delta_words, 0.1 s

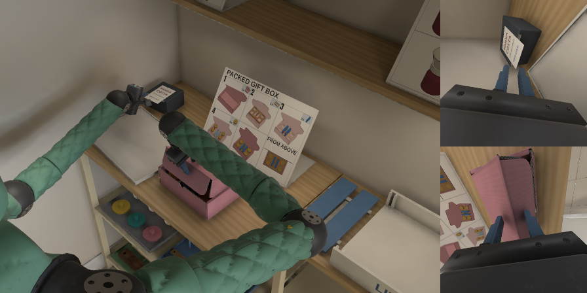R -89 1069 1162, 22 95 21, -67 30 -67, 45. L -307 1108 1605, 29 48 83, -30 87 -40, 20. Base. Camera 1225, 0 65 76, 100 0 0

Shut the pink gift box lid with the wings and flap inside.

R right 5 up 6 away 4 tipnear 2 tipleft 3 close 1 L right 0 B500500500
